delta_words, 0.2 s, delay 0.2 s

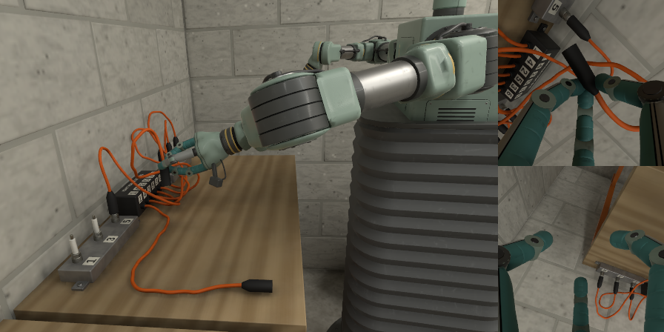R 146 238 1320, -50 84 22, -37 3 -93, 70, tips 0 -43 147, 37 22 147, -37 21 147. L -201 259 742, -93 35 11, -22 -31 -92, 7, tips 0 25 145, 4 1 147, -4 4 146. Base. Camera 425, -1 34 94, 100 4 0

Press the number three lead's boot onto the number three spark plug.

R right 0 close 1t500500500i500500501m500500500 L left 113 up 2 near 84 tipaway 21 ccw 5 tipleft 8 open 39t500469481i457521450m542518453 B500500500
